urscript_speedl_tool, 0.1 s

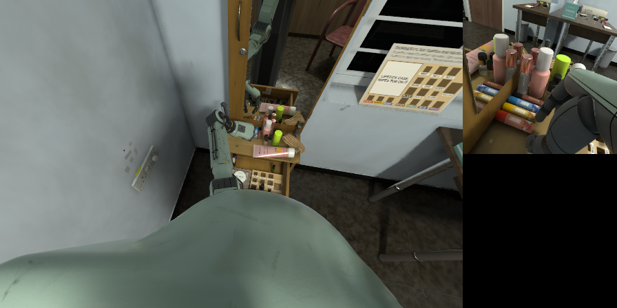R 78 819 621, 9 92 38, 98 -2 -19, 13, tips 20 34 148, 21 78 150, 7 52 89, -14 48 80. Base. Camera 1005, 0 86 51, 100 0 0

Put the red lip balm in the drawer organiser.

speedl(in_tool([0.079, 0.005, 0.035, -0.06, 0.08, 0.17]), a=5)
rq_move(226)
set_thumb([0.000, 0.000, 0.000])
set_index([0.000, 0.000, 0.000])
set_middle([0.000, 0.000, 0.000])
set_ring([0.000, 0.000, 0.000])
set_base([0.000, 0.000, 0.00])
